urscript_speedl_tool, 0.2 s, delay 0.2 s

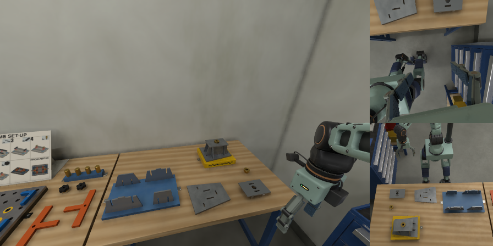R 336 430 253, 0 100 0, 93 0 36, 114. Base. Camera 1510, 0 41 91, 100 0 0

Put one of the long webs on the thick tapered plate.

speedl(in_tool([0.245, -0.115, 0.036, 0.02, -0.01, -0.66]), a=5)
rq_move(172)
set_base([0.000, 0.000, 0.00])
